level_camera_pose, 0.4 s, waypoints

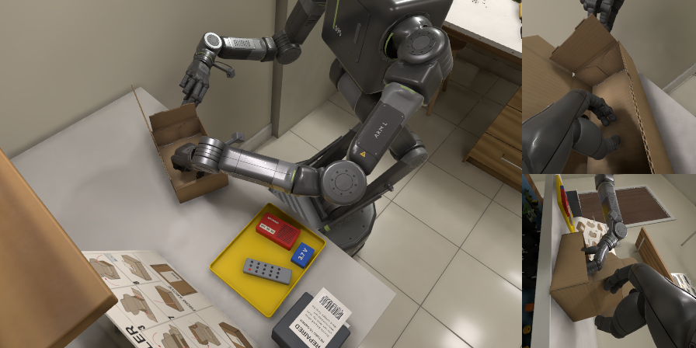R -217 738 786, -55 54 -64, 38 -52 -77, 45, tips 15 18 125, 24 76 125, 7 79 126, -10 40 66, -21 39 59. L -183 815 597, -8 100 2, 65 7 -76, 22, tips 15 -28 124, 24 -66 126, 6 -65 125, -10 -40 66, -21 -39 59. Base. Camera 1664, 1 81 58, 100 -1 0
R446685447445554436538448423045t500500500i500500500m500500500r500500500l500500500 L454704399492600502565507424022t500500500i500500500m500500500r500500500l500500500 B500500500

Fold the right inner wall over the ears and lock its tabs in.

R448686440458556429534437430048t500498500i500504500m500499499l500500501 L455707399493600503565507424023t502500501l501500500
